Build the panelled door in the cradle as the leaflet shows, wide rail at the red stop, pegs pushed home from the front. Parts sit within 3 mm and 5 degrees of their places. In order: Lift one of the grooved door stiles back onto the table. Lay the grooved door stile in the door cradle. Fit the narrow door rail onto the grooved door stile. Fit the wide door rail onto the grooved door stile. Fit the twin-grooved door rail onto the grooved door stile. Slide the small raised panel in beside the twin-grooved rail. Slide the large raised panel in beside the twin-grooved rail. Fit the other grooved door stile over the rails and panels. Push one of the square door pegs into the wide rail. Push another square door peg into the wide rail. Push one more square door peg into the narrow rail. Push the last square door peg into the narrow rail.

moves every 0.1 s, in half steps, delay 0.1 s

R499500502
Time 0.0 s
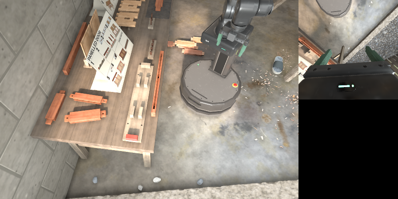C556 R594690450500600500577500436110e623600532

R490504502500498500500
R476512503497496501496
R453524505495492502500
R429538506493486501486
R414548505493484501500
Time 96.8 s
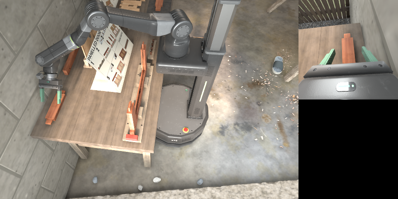C556 R359749410490571430401500514086e438648463

hold
hold
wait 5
R502506492
R501516480
R500530470
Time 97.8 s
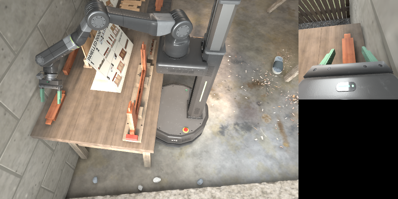C556 R359749409490571430401500514086e438649462

R500538470499498502500
R501546480
R501546494
R502536501
R504524502
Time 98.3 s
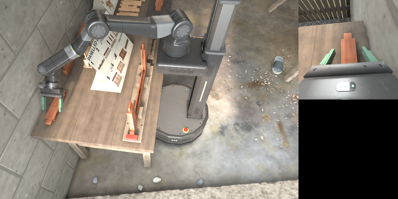C556 R359760403491571430401500513086e436659458

R504510502
hold
hold
R502498501500500500460
R502498501500500500460
R502498501500500500460
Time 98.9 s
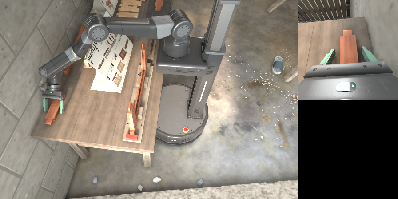C556 R359763403490571430401500513086e436661458

hold
R502496501500500500460
R502498501500500500460
R502498501500500500490
R501498503500500500490
R501498503500500500490
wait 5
R502486501
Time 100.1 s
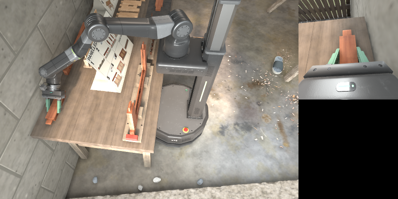C556 R359763403491571430401500513052e436661458

R502472501
R502456501
R504450502
R504454502
R502468501
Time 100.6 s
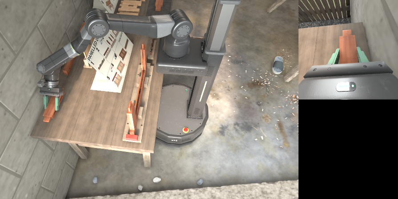C556 R359755403490571430401500513052e437656459

R502484501
hold
hold
R512490499504496502500
R522484496509494505500
R537474490518488509500
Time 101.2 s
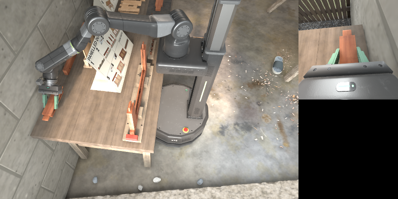C556 R359752403491571430401500512052e438652459

R548468487523484512500
R555462481525482513500
R558462483527480514500
R561462482527480517500
R561462482527480517500
